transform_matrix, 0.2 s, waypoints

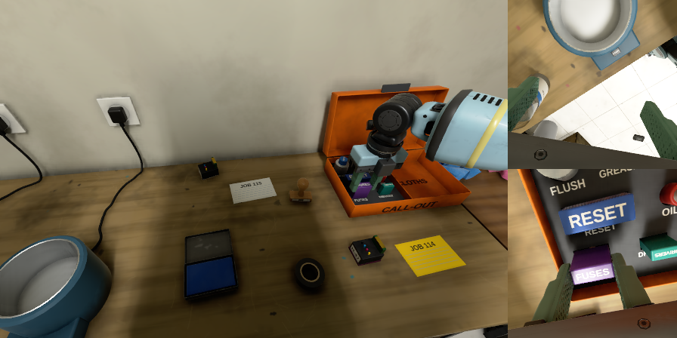R 557 -357 871, 0 0 -100, -2 -100 0, 41. L 341 379 1051, 0 0 -100, -76 -65 0, 110. Base. Head -9 43. Camera 198 -12 1310, 72 -11 -68, -15 -99 0
right matrix: 1.000 -0.020 -0.003 0.557 -0.020 -1.000 0.002 -0.357 -0.003 -0.002 -1.000 0.871; gripper: 0.041
left matrix: 0.654 -0.757 -0.002 0.341 -0.757 -0.654 0.005 0.379 -0.005 -0.002 -1.000 1.051; gripper: 0.110
base: 0.000 0.000 0.000
head: -0.151 0.751

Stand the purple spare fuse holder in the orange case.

right matrix: 1.000 -0.013 -0.003 0.557 -0.013 -1.000 0.002 -0.357 -0.003 -0.002 -1.000 0.866; gripper: 0.039
